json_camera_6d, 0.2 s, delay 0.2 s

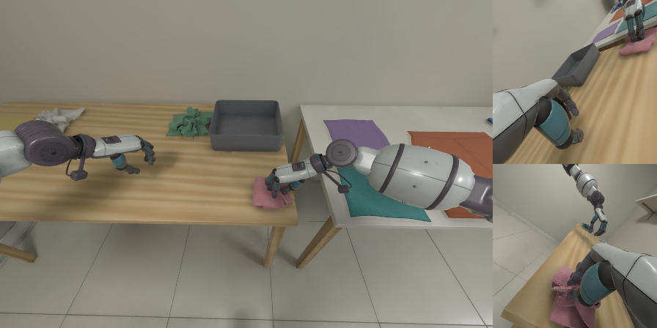R 108 102 672, -28 62 73, -96 -20 -20, 1, tips 18 42 154, 32 62 155, 6 67 155. L -364 4 648, 0 52 86, -64 66 -40, 31, tips 22 -33 153, 30 -84 154, 6 -84 154. Base. Head 0 49. Camera 1395, 0 -66 -75
{"right": {"position": [0.108, 0.102, 0.672], "rotation": [-0.025, 0.759, -0.651, -0.959, -0.202, -0.197], "gripper": 0.001, "thumb": [0.018, 0.042, 0.154], "index": [0.032, 0.062, 0.155], "middle": [0.006, 0.067, 0.155]}, "left": {"position": [-0.364, 0.004, 0.648], "rotation": [0.767, 0.548, -0.334, -0.641, 0.657, -0.397], "gripper": 0.031, "thumb": [0.022, -0.033, 0.153], "index": [0.030, -0.084, 0.154], "middle": [0.006, -0.084, 0.154]}, "base": [0.000, 0.000, 0.000], "head": [-0.001, 0.851]}

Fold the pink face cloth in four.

{"right": {"position": [0.111, 0.093, 0.672], "rotation": [0.006, 0.754, -0.657, -0.953, -0.195, -0.232], "gripper": 0.000, "thumb": [0.024, 0.075, 0.142], "index": [0.028, 0.043, 0.146], "middle": [0.007, 0.056, 0.149]}, "left": {"position": [-0.364, 0.004, 0.648], "rotation": [0.767, 0.548, -0.334, -0.641, 0.657, -0.397], "gripper": 0.031, "thumb": [0.022, -0.032, 0.153], "index": [0.030, -0.085, 0.154], "middle": [0.006, -0.084, 0.154]}, "base": [0.000, 0.000, 0.000], "head": [-0.002, 0.851]}
